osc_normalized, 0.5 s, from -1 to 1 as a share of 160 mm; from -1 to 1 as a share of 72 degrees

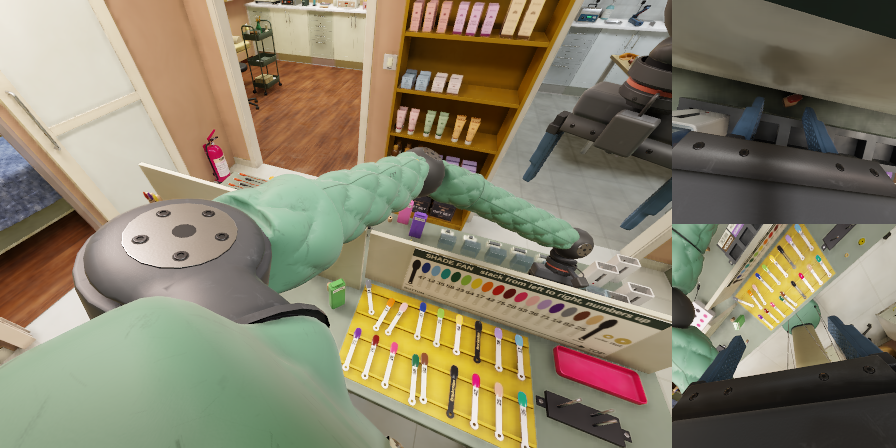R 537 90 1447, 0 0 -100, 0 -100 0, 110. L 839 1 914, -38 -23 -90, -51 86 -1, 52. Base. Head 53 46. Camera 117 65 1678, 41 55 -72, 80 -60 -1

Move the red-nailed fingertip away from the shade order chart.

[0.000, -0.001, 0.000, 0.000, 0.000, 0.000, -1.00, -0.129, 0.047, -0.267, 0.006, 0.002, 0.000, 0.06, 0.000, 0.000, 0.000, 0.000, 0.000]
